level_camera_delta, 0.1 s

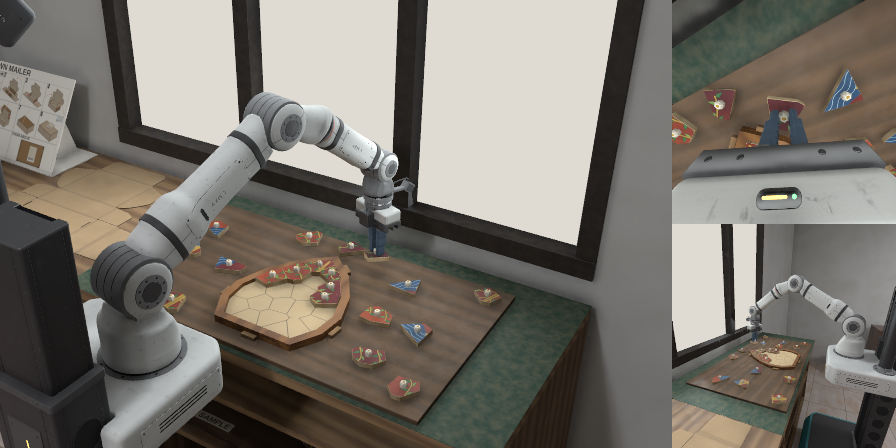R 99 1029 1710, 0 100 0, 61 0 -79, 13. Base. Camera 1849, 0 49 87, 100 0 0

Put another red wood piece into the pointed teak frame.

R464485445500523500493 B500500500
